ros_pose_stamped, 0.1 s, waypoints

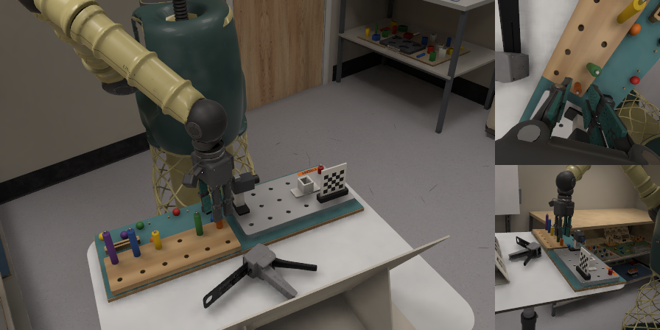R 718 6 91, -1 0 -100, -88 -47 0, 30. Camera 1524 -30 785, -80 11 -59, 18 98 -6
pose: {position: {x: 0.7184, y: 0.0058, z: 0.0907}, orientation: {x: -0.857, y: 0.516, z: 0.004, w: 0.000}}
gripper: {position: 0.0300}

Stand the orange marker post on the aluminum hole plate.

pose: {position: {x: 0.7185, y: 0.0057, z: 0.0715}, orientation: {x: -0.857, y: 0.516, z: 0.004, w: 0.000}}
